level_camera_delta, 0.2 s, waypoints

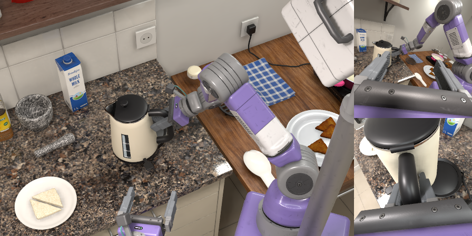R -66 1358 1129, -77 64 5, 6 -1 100, 28. L -57 1102 691, 21 7 97, 97 -14 -20, 94. Camera 1544, 0 76 65, 100 0 0

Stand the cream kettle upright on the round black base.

R515503567500529504472 L501500499
